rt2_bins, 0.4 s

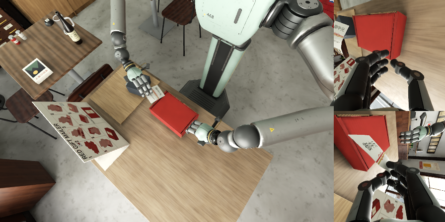R 530 -133 180, 25 89 -38, 8 37 92, 0, tips 0 -4 143, 23 2 146, 0 9 147, -23 -3 143. L 533 173 150, -1 -57 -82, 2 82 -57, 4, tips 0 11 145, 23 -10 147, 0 -10 147, -23 -9 146. Base. Camera 729 229 894, -24 -28 -93, -64 77 -6

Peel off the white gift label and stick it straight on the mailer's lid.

0 132 189 119 103 135 151 254 128 128 128 128 128 128 128 128 128 128 128 128 128 128 128 128 128 128 247 128 128 128 128 128 128 128 128 128 128 128 128 128 128 128
